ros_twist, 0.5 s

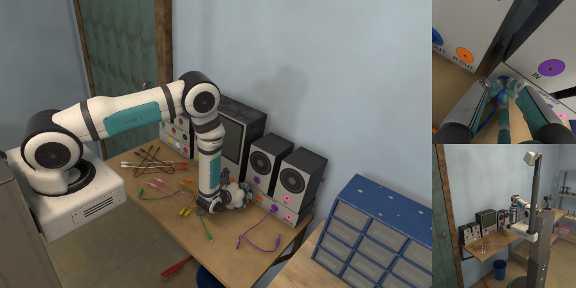R 656 -159 49, 91 0 -42, -13 -95 -28, 6, tips 0 -8 146, 7 -1 146, 3 9 147, -9 13 144, -15 -6 143. Base. Camera -95 -623 853, 63 55 -55, 69 -72 7

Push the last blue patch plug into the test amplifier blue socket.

twist: {linear: {x: 0.008, y: 0.000, z: 0.000}, angular: {x: 0.00, y: 0.00, z: 0.00}}
gripper: {position: 0.022}
thumb: {thumb_x: 0.000, thumb_y: 0.000, thumb_z: 0.000}
index: {index_x: 0.000, index_y: 0.000, index_z: 0.000}
middle: {middle_x: 0.000, middle_y: 0.000, middle_z: 0.000}
ring: {ring_x: 0.000, ring_y: 0.000, ring_z: 0.000}
little: {little_x: 0.000, little_y: 0.000, little_z: 0.000}
cmd_vel: {linear: {x: 0.000, y: 0.000}, angular: {z: 0.000}}
